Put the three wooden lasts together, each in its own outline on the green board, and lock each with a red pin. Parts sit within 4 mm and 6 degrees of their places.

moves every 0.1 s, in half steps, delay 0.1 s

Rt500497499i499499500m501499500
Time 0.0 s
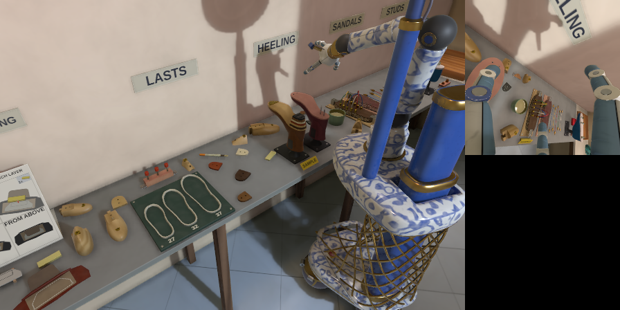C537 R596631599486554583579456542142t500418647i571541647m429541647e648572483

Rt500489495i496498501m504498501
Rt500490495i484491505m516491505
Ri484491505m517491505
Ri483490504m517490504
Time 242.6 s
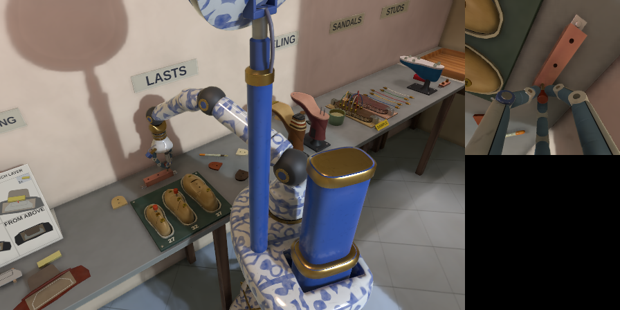C537 R417714524500600501442499581010t500488646i511506646m487507646e480619484

hold
R500482500
R500462500
R500442500
R501428502
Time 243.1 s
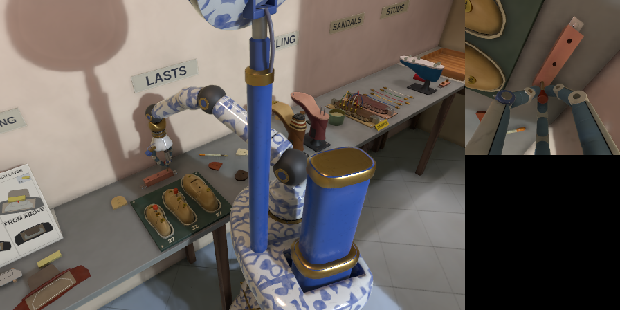C537 R417711524500600501442499581010t500488646i511506646m487507646e481617483

R501416502
R500408500
R500406500499500498500
R498412501
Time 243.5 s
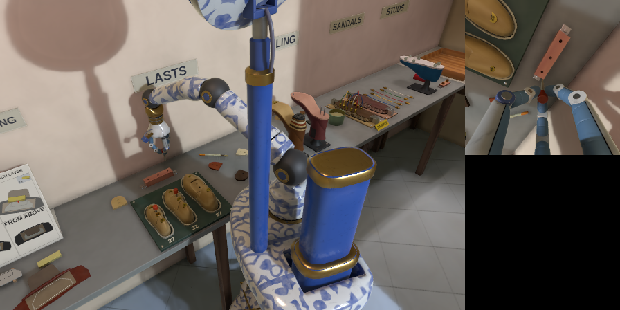C537 R417693524499600501442499581010t500488646i511506646m487507646e484609481

R498426501
R500438500
R500454500
R500468500
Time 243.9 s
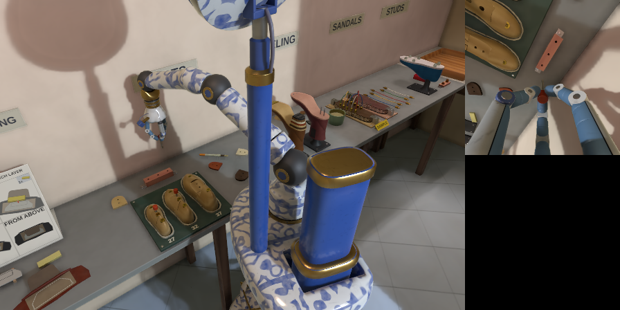C537 R417676524500600500442500581010t500488646i511506646m487507646e485606479

R500484500
hold
hold
hold
B498492500
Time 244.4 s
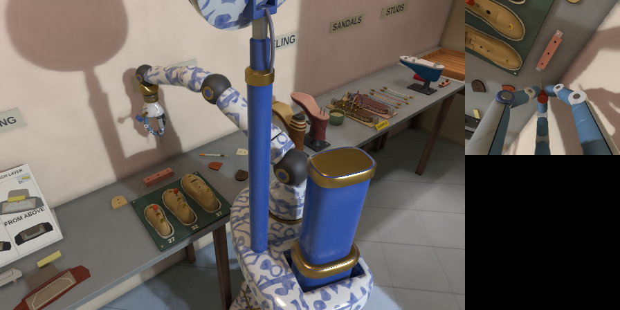C537 R417672524500600500442500581010t500488646i511506646m487507646e485606479

B494480500
B490469500
B488465499
B489467500
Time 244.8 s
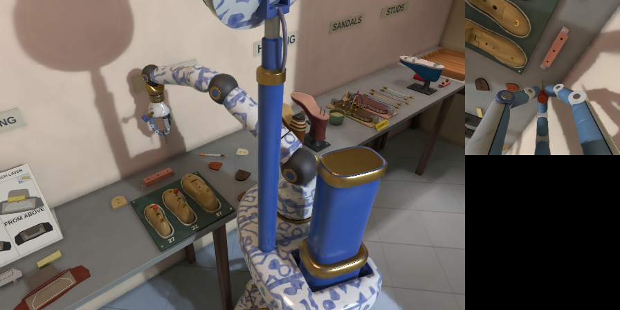C537 R425672524500600500442500581010t500488646i511506646m487507646e493606479

B492475500
B497488500
Rt500522486i471485477 B501494500
B504489500
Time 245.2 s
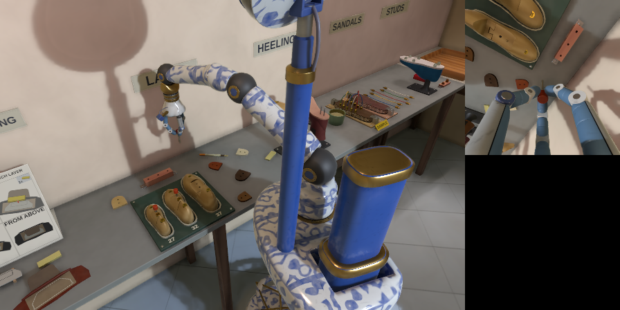C537 R437671524500600500442500581010t500488646i511506646m487507646e505606479

B507479500
B511469499
B513461499
B516454499
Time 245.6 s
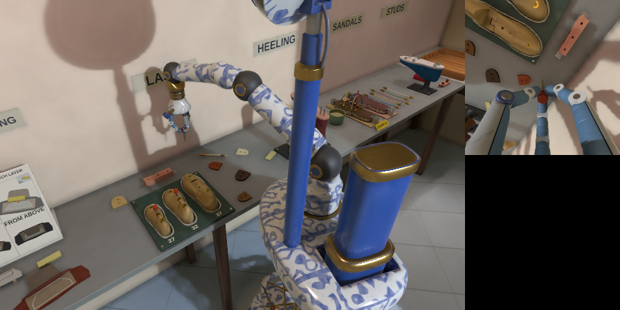C537 R444672529500600500442500581010t500488646i511507646m487507646e511606484

B518447499
B519442499
B520439499
B522437499
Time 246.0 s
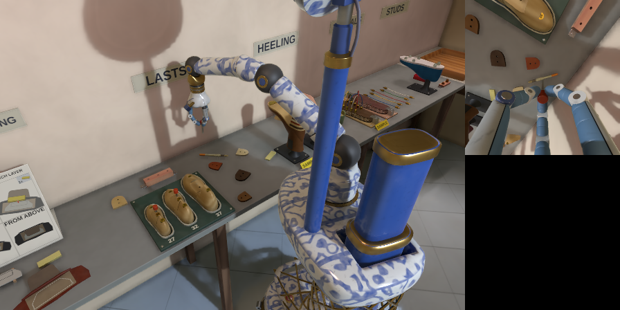C537 R464672544500600500442500582010t500488646i511507646m487507646e531606498

B522436499
B522436499
B521438500
B519442500
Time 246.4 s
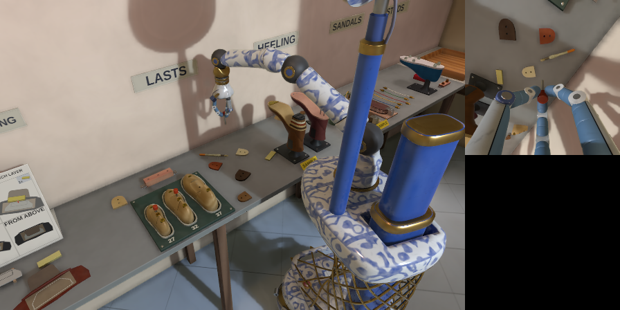C537 R488672561500600500442500582010t500488646i511507646m487507646e555606515

B518447499
B516453499
B514460499
B511467499
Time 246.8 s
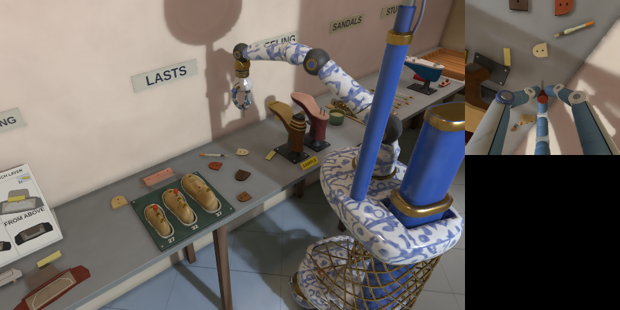C537 R509672576500600500443500582010t500488646i511507646m487507646e576606530

B508476500
B504486500
B503494500
B507495500
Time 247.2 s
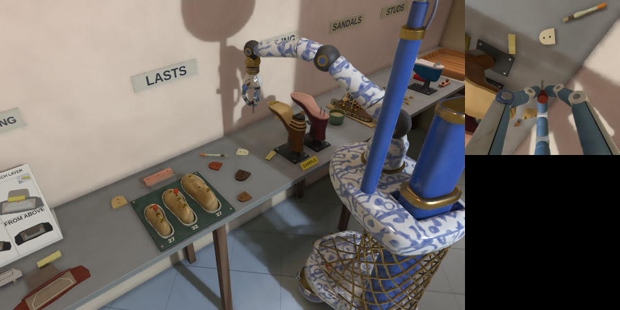C537 R519672582500600500443500582010t500488646i511507646m487507646e585606536

B516490500
B525483500
B529480500
B528481500
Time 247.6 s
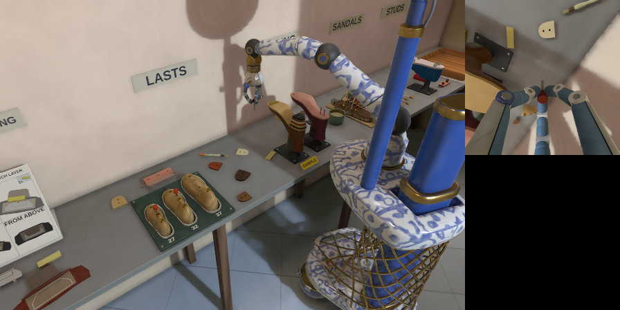C537 R522672591500600500443500582010t500488646i511507646m487507646e589606547

B521485500
B512492500
hold
hold
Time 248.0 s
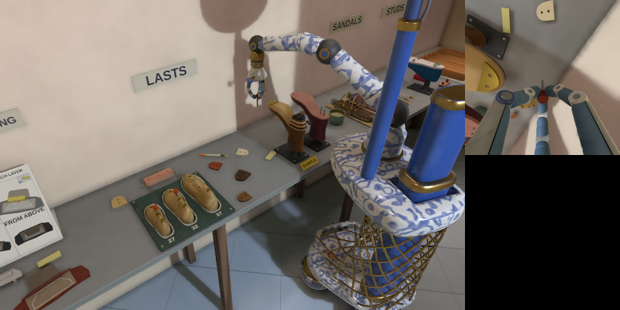C537 R525672601500600500443500582010t500488646i511507646m487507646e591606554

hold
hold
hold
hold
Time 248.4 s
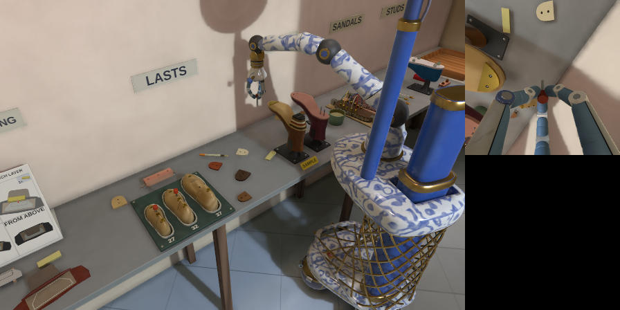C537 R524672600500600500443500582010t500488646i511507646m487507646e591606554

R510508510
R523516524
R533524534500502500500
R540530541
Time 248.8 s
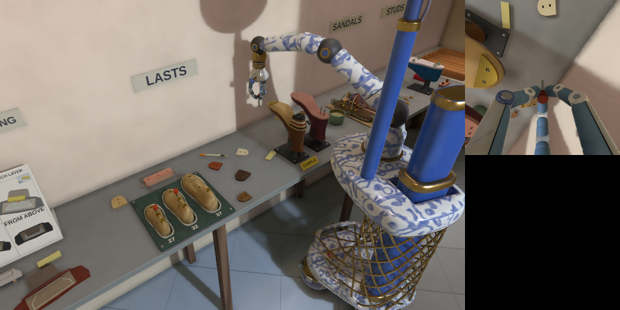C537 R528674604500600500443500582010t500488646i511507646m487507646e593606555

R549538553502504499500
R558542561
R564548567500504500500
R566550570502506499500
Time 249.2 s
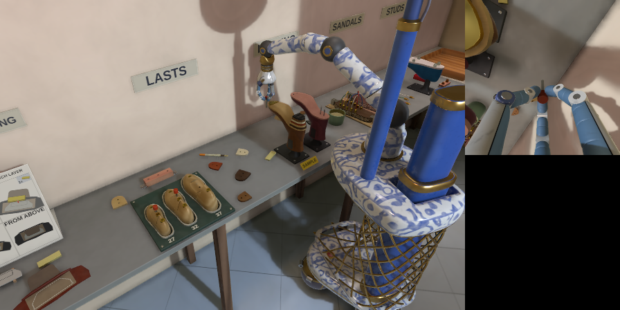C537 R539683616501600501445500583010t500488646i511507646m487507646e597606561

R566552570502506499500t499521487m530484476
R564550567503504501500
R559544563503504501500
R553538555
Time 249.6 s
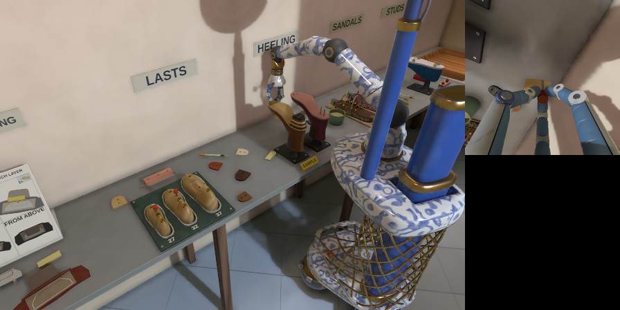C537 R553694631501600502448499585010t500488646i511507646m487508646e603610569

R542532545502502499500
R535526537
R528520528500502500500
R521516520
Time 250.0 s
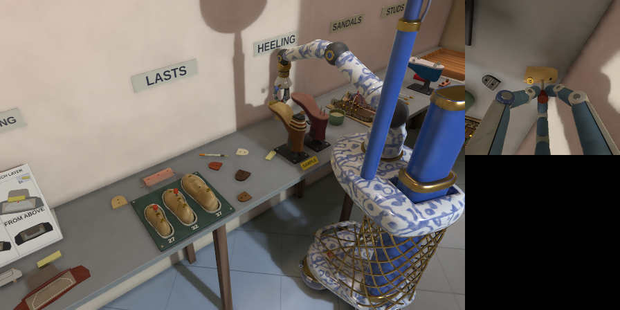C537 R562701640501600502450499586010t500488646i511507646m487508646e606616574

R509508511
hold
R500498500502500499500
hold
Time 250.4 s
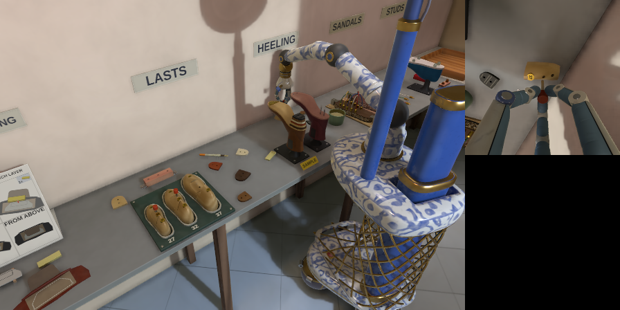C537 R564703642501600502450499587010t500488646i511507646m487508646e607618576

R499500498
R497504499
R496506500502500499500
R496506500
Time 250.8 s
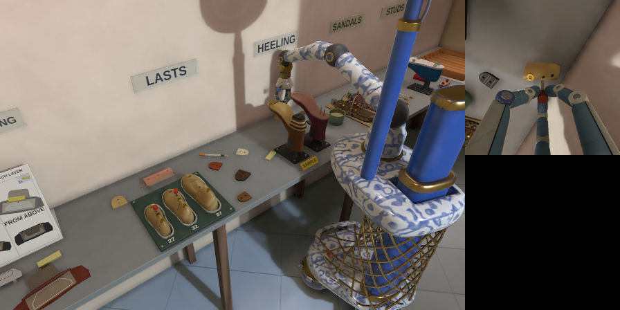C537 R564703642501600503450498587010t500488646i511507646m487508646e607618576

R497508499503500501500
R499508498
R500504500
R500502500
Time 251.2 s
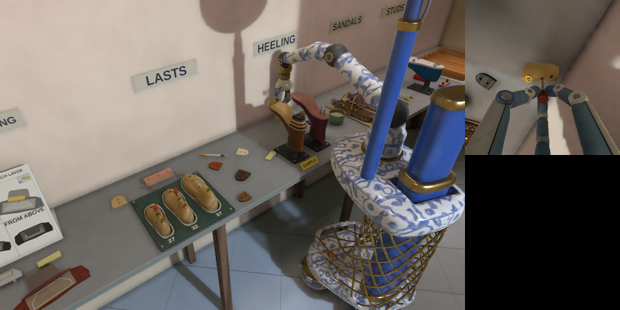C537 R563705642501600504450497587010t500488646i511507646m487508646e607618576

hold
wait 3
R502502499
R501504497
R500506500
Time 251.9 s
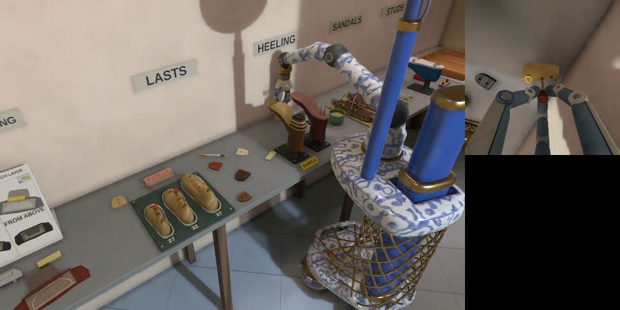C537 R563705642501600504450497587010t500488646i511507646m487508646e607618576

R500508500
R500510500
R500510500
R500510500
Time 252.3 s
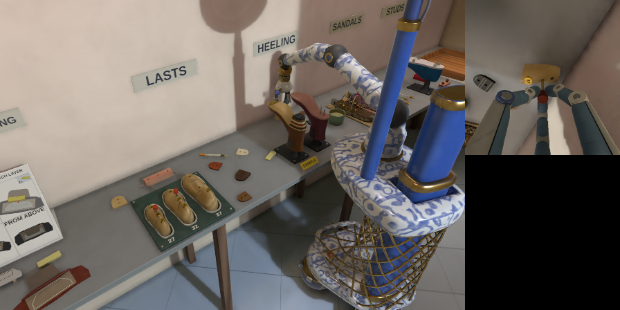C537 R563707642501600504450497587010t500488646i511507646m487508646e606619576

R500508500
R502512499
R500516500
R500516500
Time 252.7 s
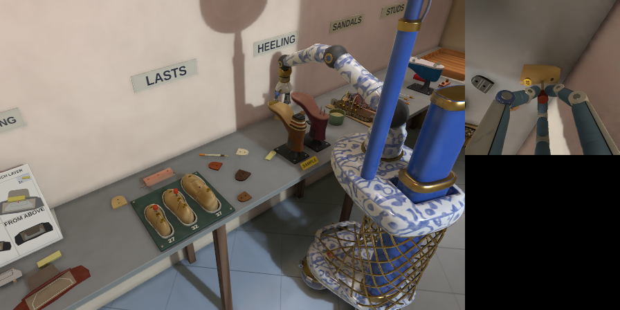C537 R563709642501600504450497587010t500488646i511507646m487508646e606619576

R500514500
R502514499
R502516499
R501516502
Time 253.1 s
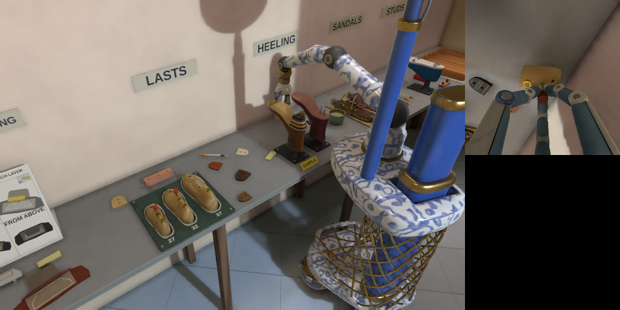C537 R563711642501600504450497587010t500488646i511507646m487508646e606620577

R500514500
R500510500
hold
Rt499521487i470486477
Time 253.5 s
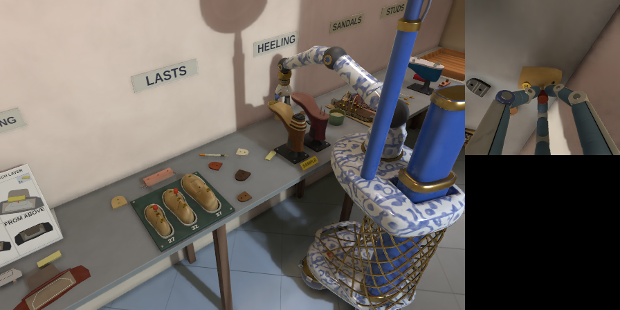C537 R563712642501600504450497587010t500488646i511506646m487508646e606621577

hold
R500500500t499521487
R500494500t499521487m529483476
R500486500t499521487
R500476500t499521487
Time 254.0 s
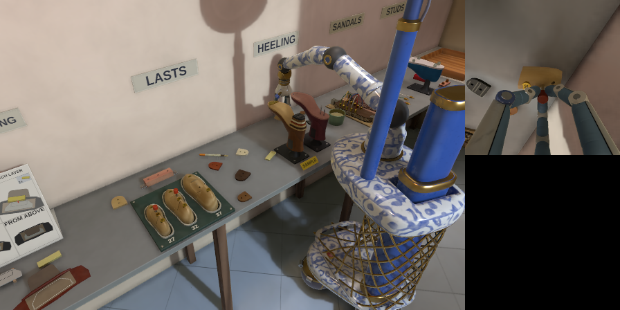C537 R563712642501600504450497587010t500488646i511507646m487507646e606621577

R500480500t499521487i471485477
R500490500t499521487
Rt499521487
Rt499521487m530484476
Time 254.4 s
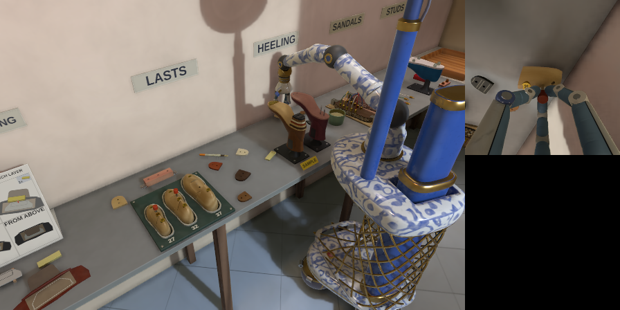C537 R563709642501600504450497587010t500488646i511507646m487507646e606620576

Rt499521487
R500488500t499521487
R500470500t499521487
R500448500t499521487
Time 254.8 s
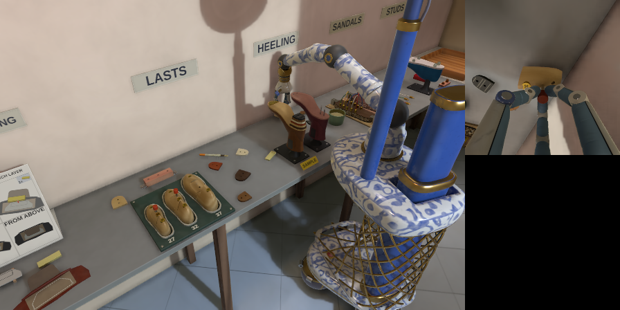C537 R563707642501600504450497587010t500488646i511507646m487508646e606619576

R500428500t499521487
R500412500t499521487
R500406500499500498500t499521487
R500410500t499521487
